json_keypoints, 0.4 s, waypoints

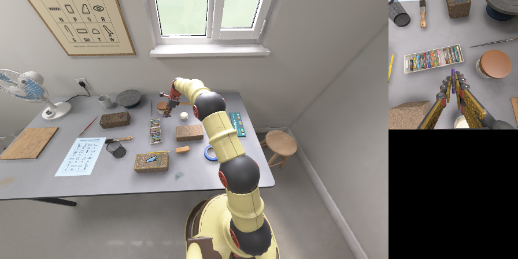R 742 362 95, -2 42 -91, 100 2 -1, 10. Base. Head -3 53. Camera 54 191 812, 60 -3 -80, -5 -100 0
{"arm": {"points": [744.0, 312.1, 204.0, 727.2, 362.0, 95.2, 756.7, 362.5, 94.8]}, "base": [0.0, 0.0, 0.000], "head": [-0.050, 0.921]}

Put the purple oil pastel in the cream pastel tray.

{"arm": {"points": [710.7, 381.7, 176.0, 687.4, 437.9, 71.7, 714.0, 442.2, 71.5]}}
